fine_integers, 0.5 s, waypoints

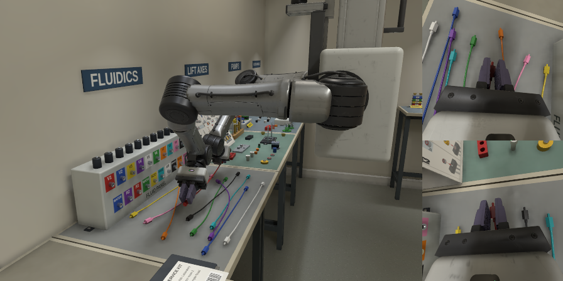R 488 -272 71, 5 -82 -57, -100 -6 0, 13. L 463 151 72, -6 81 -58, 100 7 0, 13. Base. Camera 52 976 494, 35 -90 -25, -93 -36 -2
48776,-27184,7110,16996,-16057,8882,1310,46274,15127,7163,-15805,-16982,-8149,1302,0,0,0

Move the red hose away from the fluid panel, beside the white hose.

36389,-21586,7833,16548,-16344,8664,26,35544,20905,7851,-16158,-16671,-8362,0,1,-15,0
